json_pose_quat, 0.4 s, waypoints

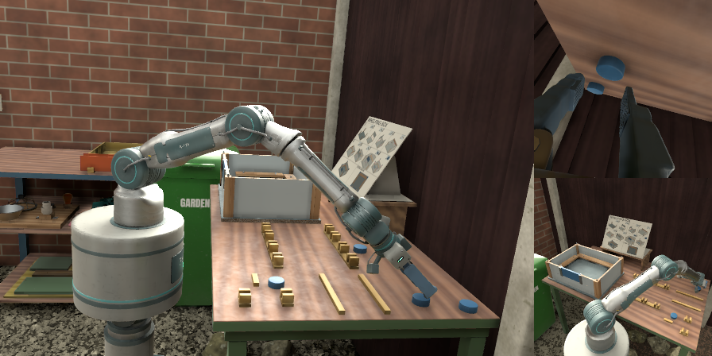R 852 -233 809, 71 12 -69, -17 99 1, 58. Base. Camera 459 -1329 1312, -2 97 -23, 100 4 7
{"arm": {"position": [0.852, -0.233, 0.809], "rotation": [0.390, -0.076, 0.917, 0.036], "gripper": 0.058}, "base": [0.000, 0.000, 0.000]}

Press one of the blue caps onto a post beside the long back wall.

{"arm": {"position": [0.860, -0.237, 0.784], "rotation": [0.388, -0.078, 0.918, 0.032], "gripper": 0.054}}
